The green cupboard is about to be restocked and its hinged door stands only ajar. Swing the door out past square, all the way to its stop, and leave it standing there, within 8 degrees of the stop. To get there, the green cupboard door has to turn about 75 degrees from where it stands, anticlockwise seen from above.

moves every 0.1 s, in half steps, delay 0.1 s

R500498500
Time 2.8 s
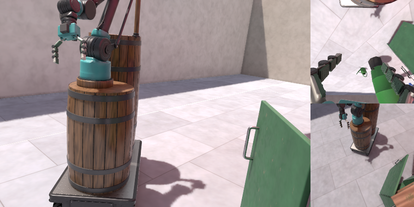C514 R411528522515590459596477484116

R516500500498488504500
R540506497496472510500
R568512492493452516500
R592516487489434520500
R606518487487424522500
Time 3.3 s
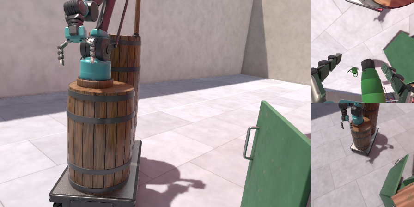C514 R422530520517590460598487512116

R610518487485422524500
R614520486483418525500
R622522486483412525500
R626522484481410525500
R628522484479408525500
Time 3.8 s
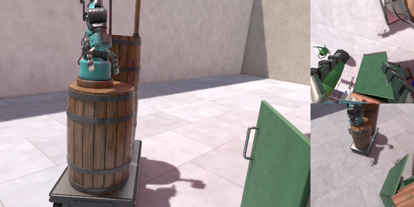C514 R454536517525589462561516578116

R628524484477408525500
R630524482477408525500
R628526482477408523500
R628526484475410523500
R626528484473410521460
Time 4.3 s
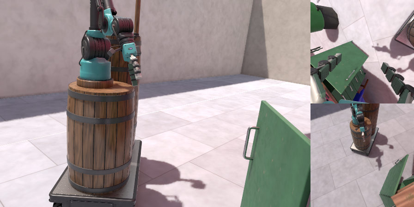C514 R489544513534588467475542587116

R626528484473408521460
R626530482471410519460
R626530482471410519500
R626532482469410519460
R624534482466410515460
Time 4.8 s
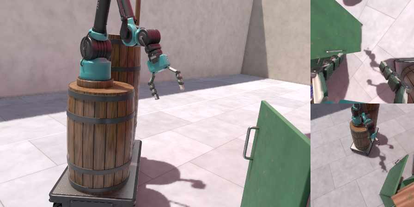C514 R524552509542587474415547522101

R622536482466410513460
R622536482464410513472
R622540484462410513500
R620542482462412511500
R616544482464414509500
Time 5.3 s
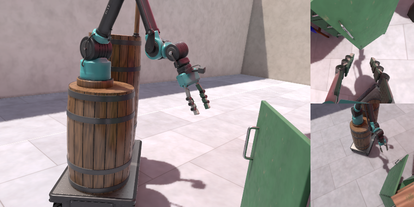C514 R558564505548586483428527436052

R604542483466420507500
R588538485470432505500
R564530488476448503500
R542518493484466500500
R518506497492484498500
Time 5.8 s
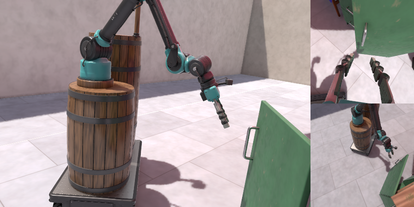C514 R582574502551586491481502402052

hold
hold
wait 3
R498494500
hold
hold
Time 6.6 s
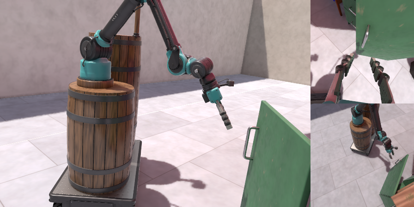C514 R584575501552585492485500401052

hold
R516510498
R534524495500500498500
R550538492500500496500
R560544490500500496500
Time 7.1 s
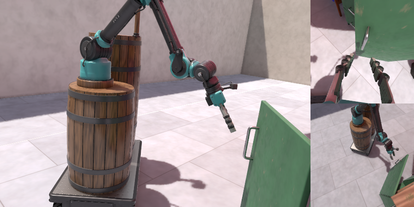C514 R589579501553584492485500401052

R564548488500500496500
R564546490498500496500
R554538492498500496500
R540528495500500498460
R524518495500500500460
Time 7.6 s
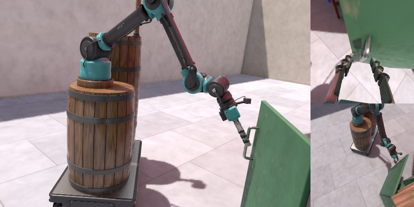C514 R605592498555583491485500401052

R516510498500500500460
hold
R500498500500500498460
R498496502500500500462
hold
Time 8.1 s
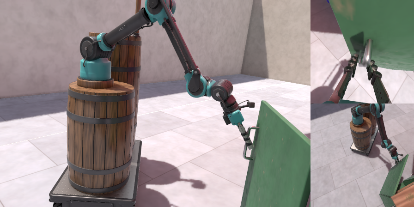C514 R609595497556583492485500401018

hold
hold
R482496503500496498500
R464496503500492498500
R442496504500488500500
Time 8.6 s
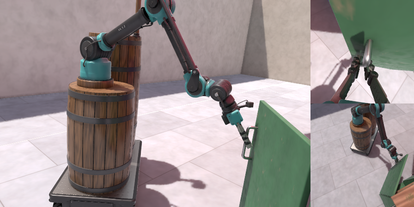C514 R606595498556583493487500401011

R426496502500484500500
R410496499500480500500
R398496495500478502500
R394496489500478502500
R393496485500478500500
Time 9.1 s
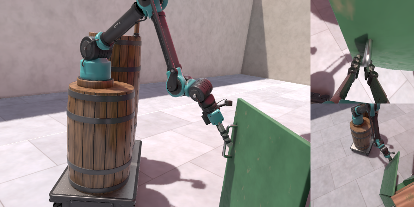C514 R583594497556582504507500400011

R395496479498480500500
R397496475498480502500
R399496469500480502500
R401496465500482502500
R403496459498484500500
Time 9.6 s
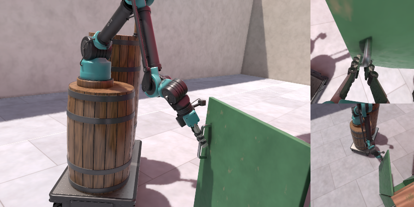C514 R555594489554582516528500404011

R403496455498482500500
R404496449500482502500
R408496445500484502500
R412496441498486500500
R414496437498486500500
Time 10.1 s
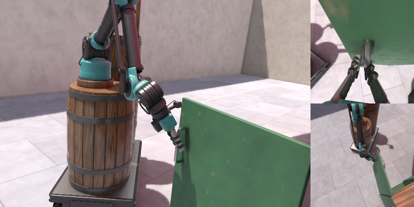C514 R530594474551582525545500411011

R418496433500486502500
R422496428500486502500
R426496424500488500500
R427496420500490500500
R431496416498490502500
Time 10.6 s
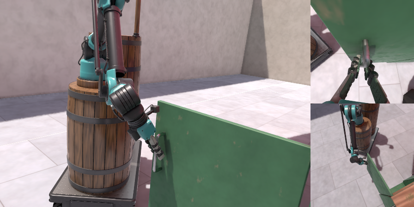C514 R510594453547582533557500418011

R435496416498490502500
R443496420500492502500
R452496425500494500500
R460496437500496500500
R468496451500496502500
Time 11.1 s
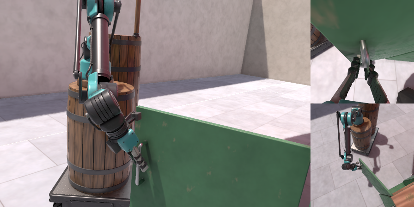C514 R497594431543582537566500425011

R475496463
R479496475
R484496489498502502500
hold
R488496500500502502500
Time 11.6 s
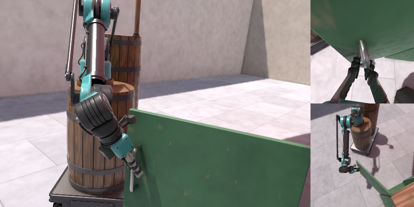C514 R495594424542582538568499426011

hold
R488496502500502502514
hold
hold
R488496500
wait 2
R500494500500500500540
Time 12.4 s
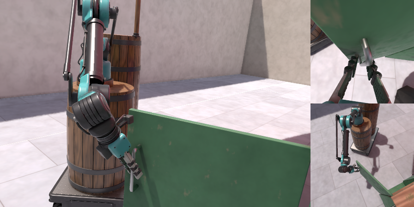C514 R493594424542582538567500426025

R488484490500500500540
R473470479500500500540
R459454465500500500540
R449442456498500500540
R442438452498500500540
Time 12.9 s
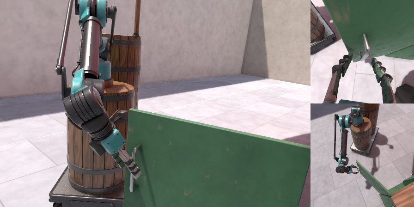C514 R488589419542582538567500426065

R443440454500502500540
R455450461500500500540
R467464473500500500532
R484480489
hold
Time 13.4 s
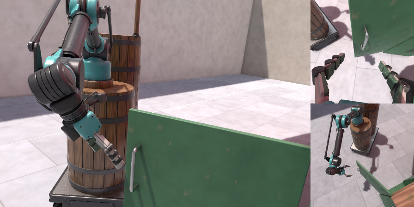C514 R475575407542582538567500426110

hold
hold
hold
R500498500
R500498500
hold
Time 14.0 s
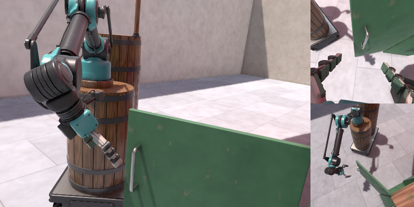C514 R474574406542582538567500426116

hold
R500496502
hold
hold
hold
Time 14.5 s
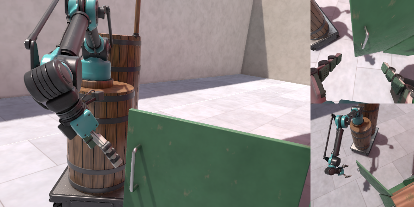C514 R474574406542582538567500426116

hold
hold
hold
hold
hold
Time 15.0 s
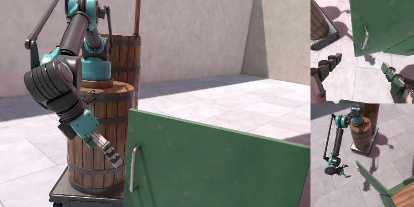C514 R474574406542582538567500426116

done
